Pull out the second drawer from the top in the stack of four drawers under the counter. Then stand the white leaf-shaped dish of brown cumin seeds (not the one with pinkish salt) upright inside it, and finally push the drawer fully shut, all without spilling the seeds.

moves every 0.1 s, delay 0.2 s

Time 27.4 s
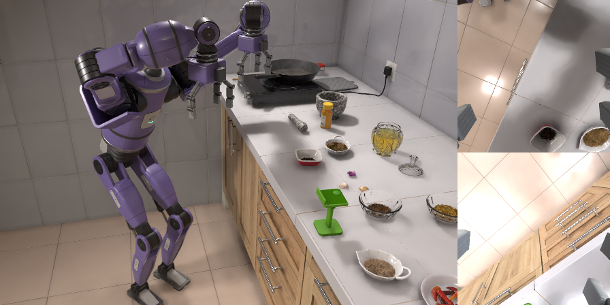C527 R480621557500600500565500576128e400585547 L521624651500600500565500576128e526595729

hold
R502505501501500499500
R505513504503501498500
R509524507505501496500
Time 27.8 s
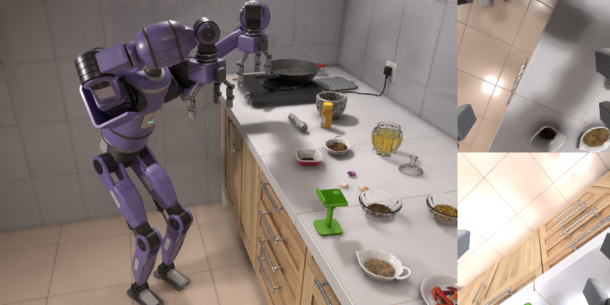C527 R481622557501600500565499576128e400585547 L521624651500600500565500576128e526595729

R513535509507502494500
R515542511509503492500e491518489
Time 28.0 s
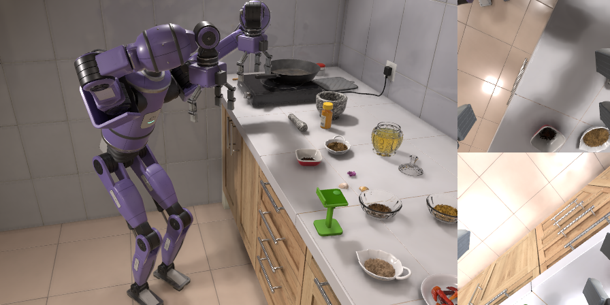C527 R483627558504600504566495575128e400587545 L521624651500600500565500576128e526595729

R516546512510503490500e488520488
R515548513511504489500e486523487
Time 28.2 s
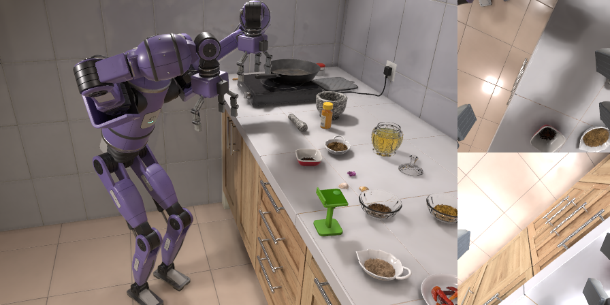C527 R486636561509599510567486573128e398591543 L521624651500600500565500576128e526595729

R514550513511505488500e485523488
R514550512511505487500
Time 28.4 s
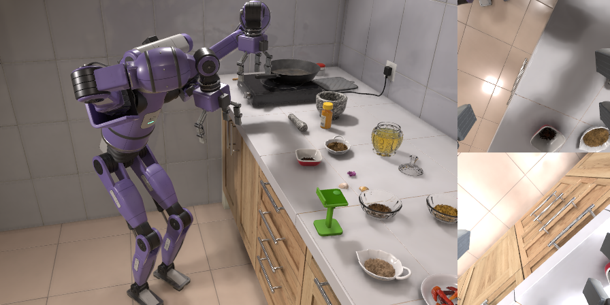C527 R489647564518597517567475570128e396596540 L521624651500600500565500576128e526595729

R514550511511505487500
R513550511511506487500
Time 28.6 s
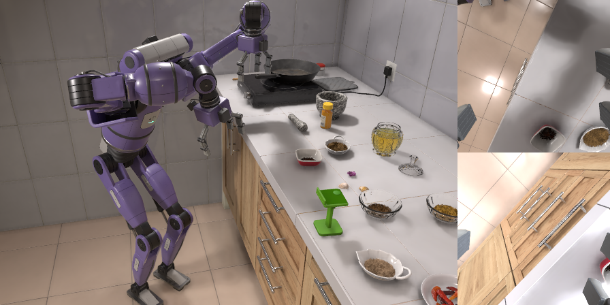C527 R493658566527593524567464565128e393601538 L521624651500600500565500576128e526595729

R513550511510506486500e489524492
R512550510510506486500e492524493
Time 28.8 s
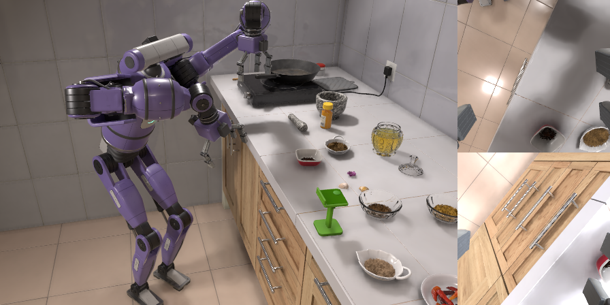C527 R496669569537588530566453558128e390607535 L521624651500600500565500576128e526595729

R512550510510507486460e495526493
R511550510510507486460
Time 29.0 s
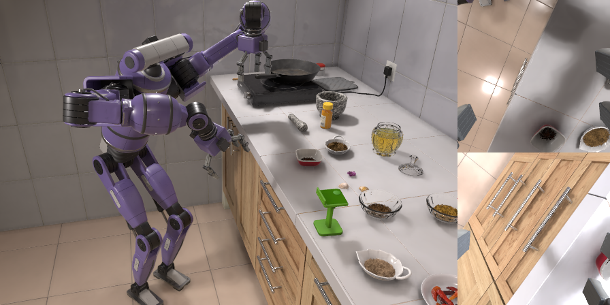C527 R499680571547581534563442552128e389612534 L521624651500600500565500576128e526595729

R511550510509507486460
R511550509509508485500
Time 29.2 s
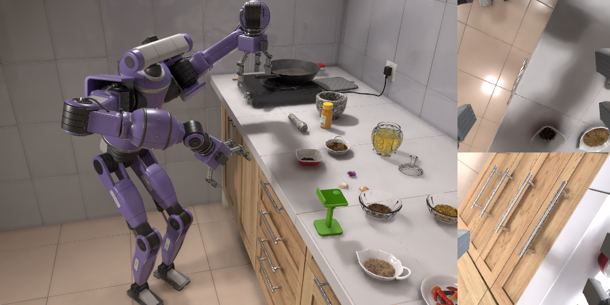C527 R501691573557573537559432544128e388619532 L521624651500600500565500576128e526595729

R511550509509508485460
R511550509508508486460
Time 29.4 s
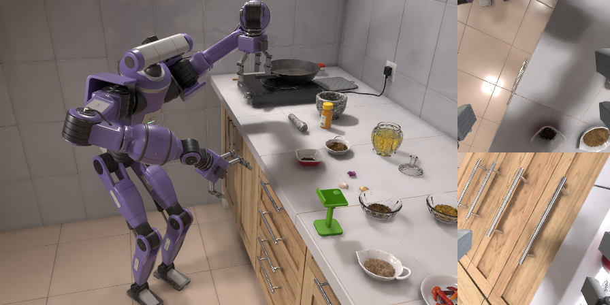C527 R504702575566564539553423536112e389626531 L521624651500600500565500576128e526595729

R511551509507508486463
R511551509507508485500e503569504
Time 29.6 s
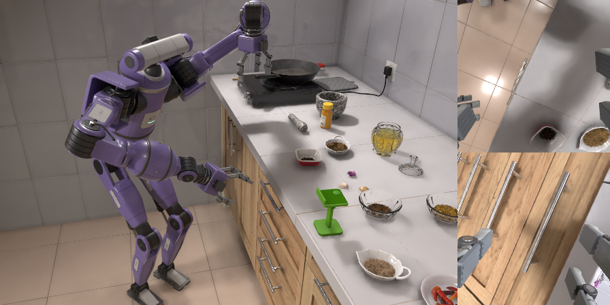C527 R506713578575554538547416527088e392636530 L521624651500600500565500576128e526595729

R511552508507508485500e501574509
R511552507507508486500
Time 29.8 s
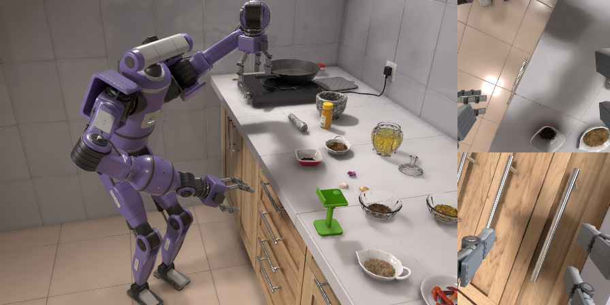C527 R509723580582544537539410520076e393650531 L521624651500600500565500576128e526595729

R512550509506508486500
R513549509505508486500
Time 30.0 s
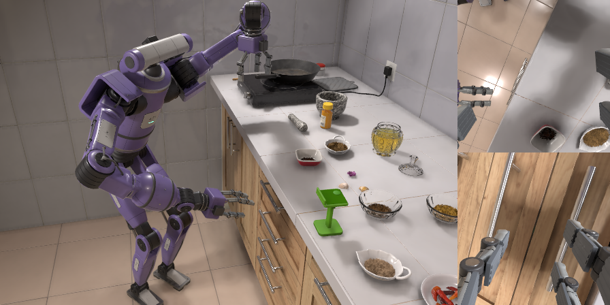C527 R511735581588533534530405513056e394665534 L521624651500600500565500576128e526595729

R513548509505508487500
R513543509504507489500e520548529
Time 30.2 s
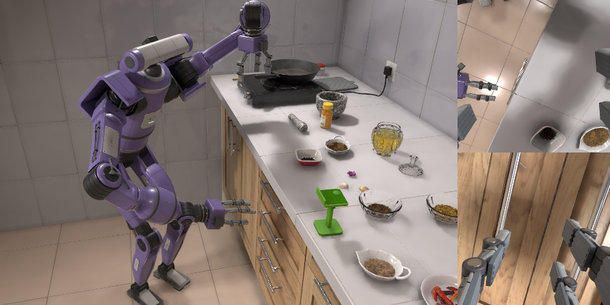C527 R514745583593521530520402508056e398678538 L521624651500600500565500576128e526595729

R513535508503506492500
R513524506502504494500
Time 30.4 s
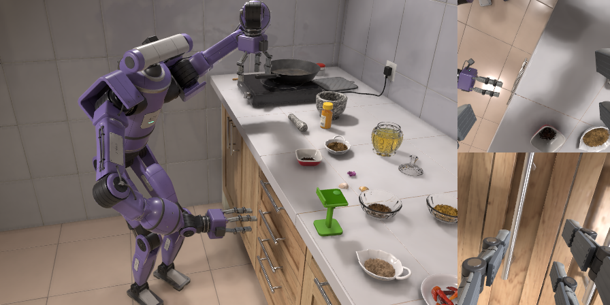C527 R517755585596512526512401504056e402689545 L521624651500600500565500576128e526595729

R511515504501503496500
R508508502
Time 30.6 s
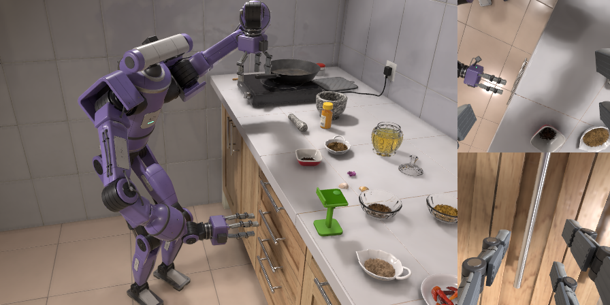C527 R520760587597507523506400502056e406695550 L521624651500600500565500576128e526595729

R503503501500501500500
hold
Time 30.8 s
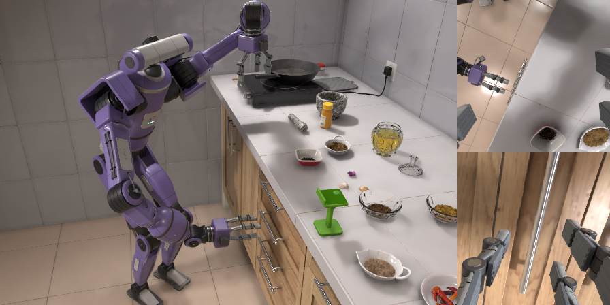C527 R522762587597505522505400501056e408698552 L521624651500600500565500576128e526595729

hold
R502500500500500500481
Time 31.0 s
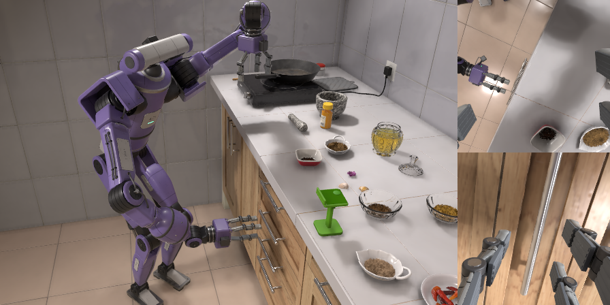C527 R522762587597505522505400501056e408698553 L521624651500600500565500576128e526595729

R509500502
R518500504
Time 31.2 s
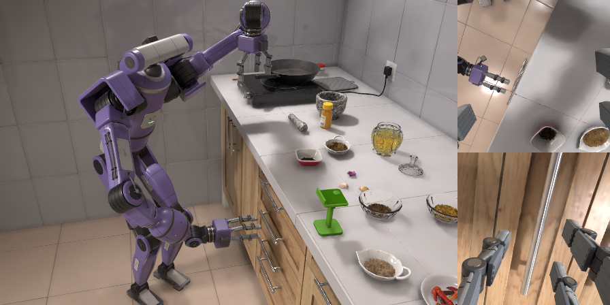C527 R522762587597505522505400501056e408698553 L521624651500600500565500576128e526595729

R526499505
R530499506
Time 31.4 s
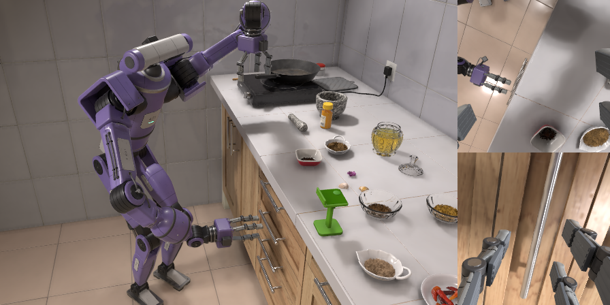C527 R526762588597505522505400501052e411699554 L521624651500600500565500576128e526595729

R525499505
R516499504500501501464
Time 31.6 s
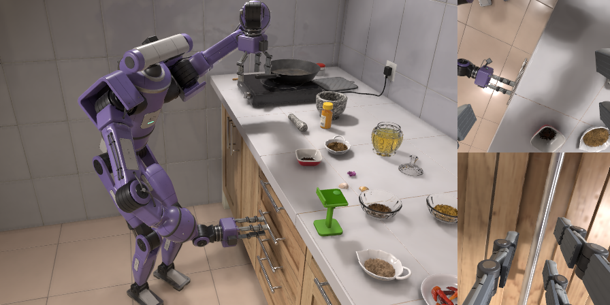C527 R533762589597504522504400501036e416700557 L521624651500600500565500576128e526595729

R508499502
R503500501500500500500
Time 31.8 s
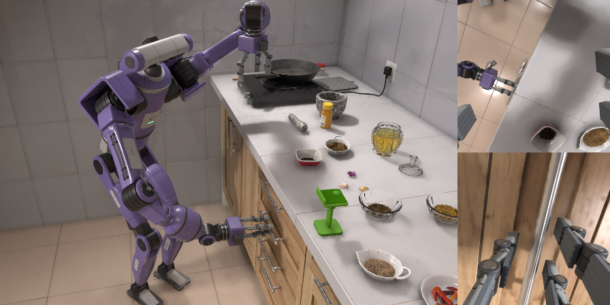C527 R536762590598505522505400501029e419700558 L521624651500600500565500576128e526595729

hold
hold
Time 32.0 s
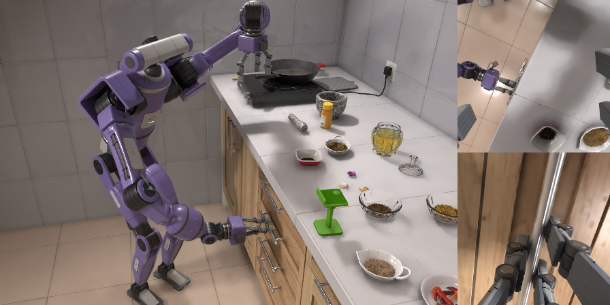C527 R537761591598505521505400501012e419700559 L521624651500600500565500576128e526595729

R495502498 L507504497500497500500
R487502497 L514508494500494500500e505505495
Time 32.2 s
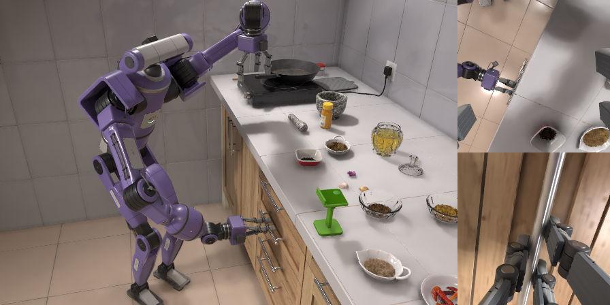C527 R537761591598505521504400501012e419700559 L521624651500600500565500576128e526595729

R475502494 L520512490500490500500
R463502492 L525514488500487500500
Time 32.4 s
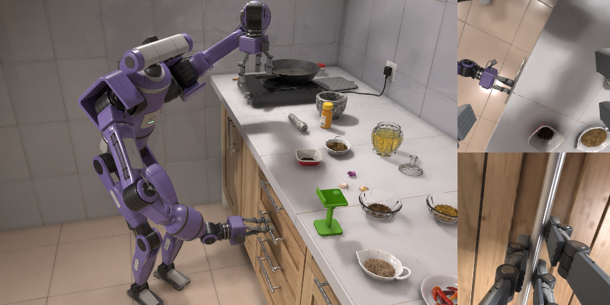C527 R536761590598505521505400501012e418700558 L524626650500600500562500579128e527596728

R452502489 L526515487500484500500
R448502488e465490481 L528515487500483499500
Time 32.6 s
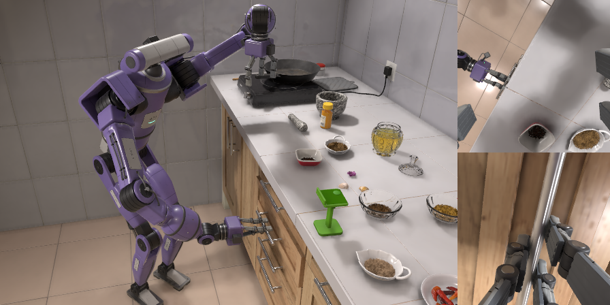C527 R530761589598505521505400501012e413699555 L530629648499600500554500584128e528597726

R447502488 L530515487499483499500
R447502488 L530514488499482499500
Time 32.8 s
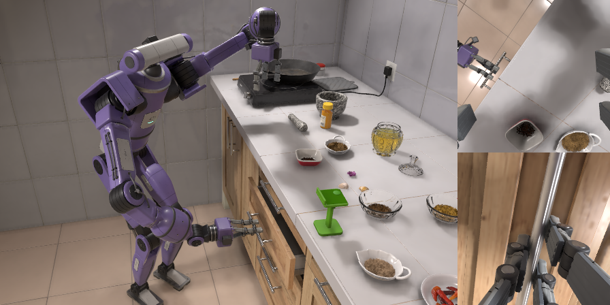C527 R519761587598505521505400501012e405697551 L536633645500600500542500591128e529598724

R446502488 L528513489500482499500
R445502487 L527513489500483499500e504499489
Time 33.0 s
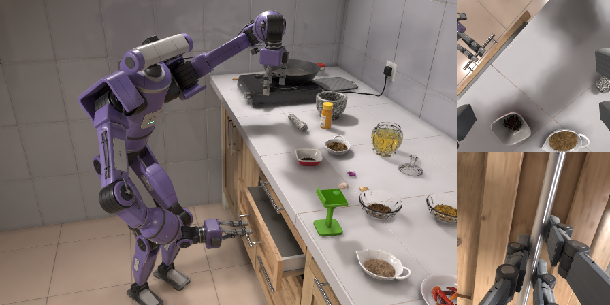C527 R508761584598505521505400501012e397695548 L543636642500600500530500596128e530599722

R446502487 L528512490500483499500e503499490
R446502488 L528512490499483499500e503499489
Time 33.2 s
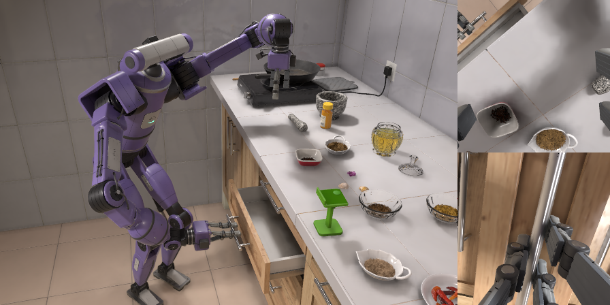C527 R496761582598505521505400501012e390692546 L549639640500600500517500599128e531599719

R446502488 L527512490499483499500e504502489
R446502487 L527511490500483499500
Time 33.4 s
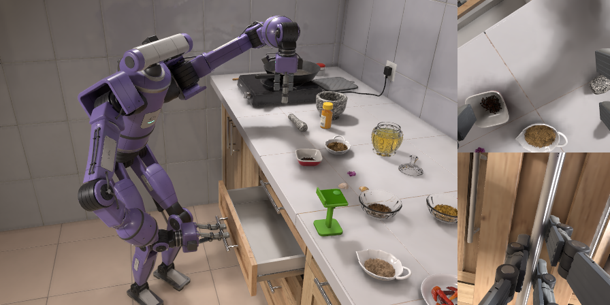C527 R485761580598505521505400501012e383689544 L555642638500600500503500600128e532598716

R447502488 L527511490500483499500
R450502488e477486497 L527511491500483499500
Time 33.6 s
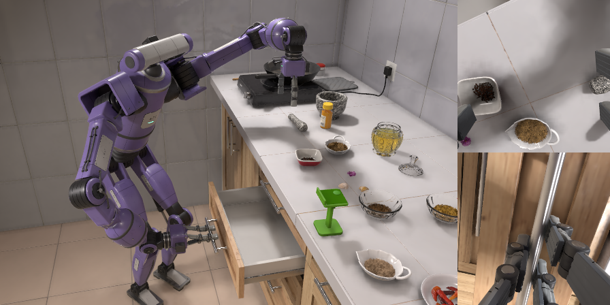C527 R474761577598505522504400501012e376686543 L561644635500600500490500600128e533599713

R456502490e482488497 L527512491500483499500
R464502492 L528512491500482499500
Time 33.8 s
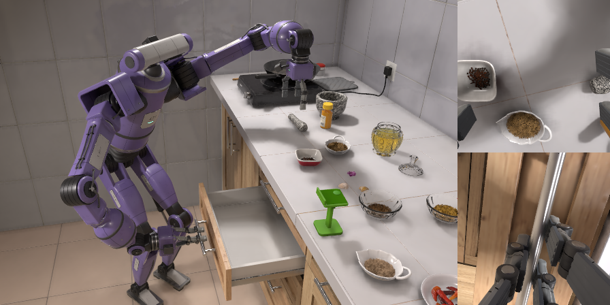C527 R464761575598505522504400501012e371683542 L567647633500600500477500597128e534599709

R474501494 L528512491500483499500
R482501496 L529512491500483498500
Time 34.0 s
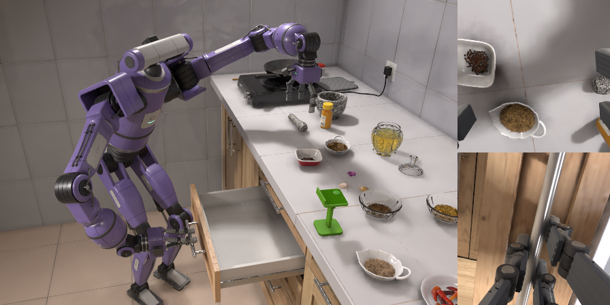C527 R456761574598505522504400501012e368681542 L573649631500600501464500593128e535601705

R490501497 L530513491500483498500
L530514491499483499500e503504478
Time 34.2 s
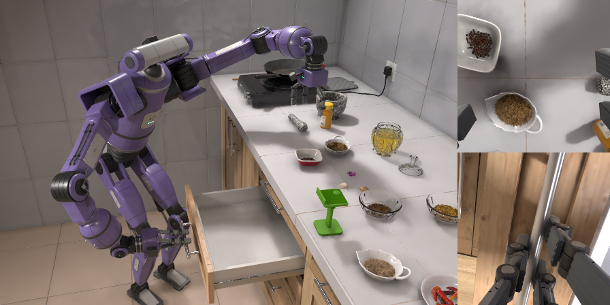C527 R453761573598505522504400501012e366681542 L580652629501600501452500588128e536602701

L531516491499483499500
L532517491500483498500
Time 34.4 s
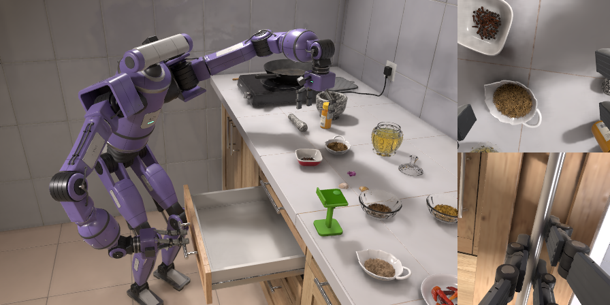C527 R452761573598505522504400501012e366681542 L586655627501600501441500580128e537603695

L531519491500484498500
L530521491500484499500
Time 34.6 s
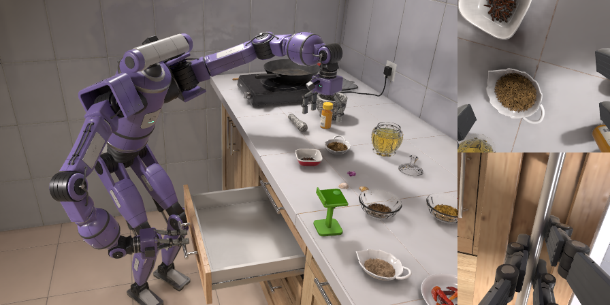C527 R452761573598505522504400501012e366681542 L594659625501600501430500572128e538605689

L525523493500486499500
L518522495500490498500
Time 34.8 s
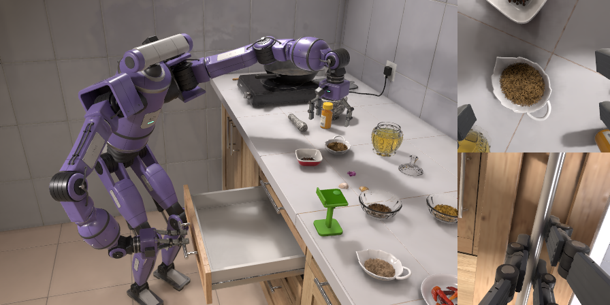C527 R452761573598505522504400501012e366681542 L600663624501600501422500563128e539609681

L511518497500493498500
L505513499500495499500
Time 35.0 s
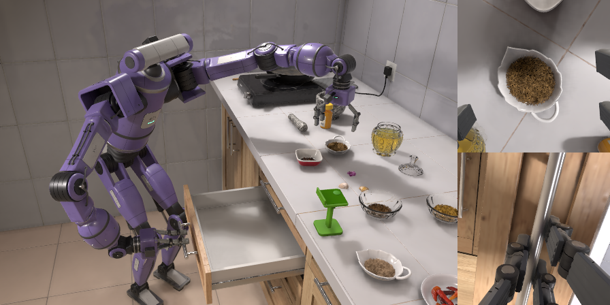C527 R452761573598505522504400501012e366680542 L604669623502600501417501556128e539613676

L502507499
hold
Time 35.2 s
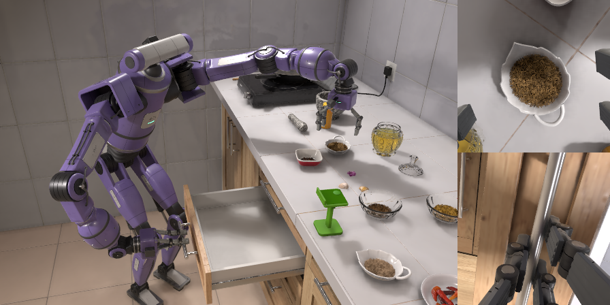C527 R452761573598505522504400501012e366680542 L606672622502600502415501552128e539614675

hold
hold
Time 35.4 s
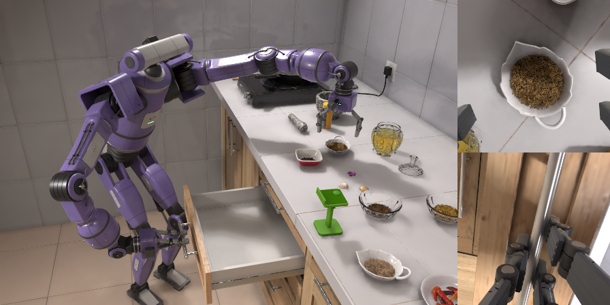C527 R452761573598505522504400501012e366680542 L606672622503600501415501552128e539615675

L502507504
L504515508
L504524508500500501500
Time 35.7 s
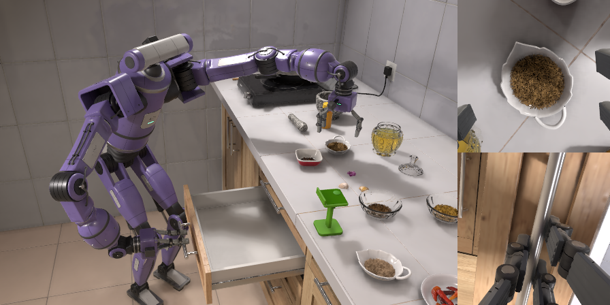C527 R452761573598505522504400501012e366680542 L606672622503600501415502552128e539615676

L503529505
L501526501
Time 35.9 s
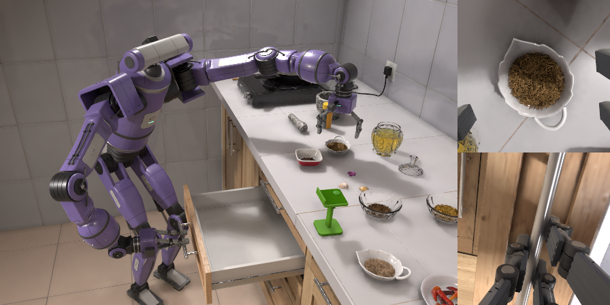C527 R452761573598505522504400501012e366681542 L607677624502600501415501552128e540617677

L501520500
L500515500
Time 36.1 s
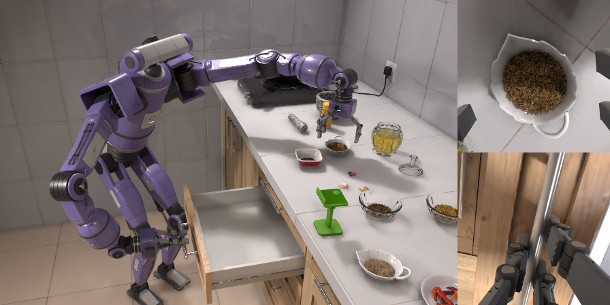C527 R452761573598505522504400501012e366680542 L607683625502600502415501552128e541620678

L500512500
L500506500
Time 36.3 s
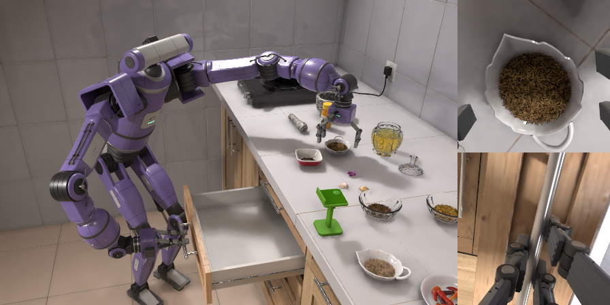C527 R452761573598505522504400501012e366680542 L608687625502600502415501552128e541622678

L500502500
hold
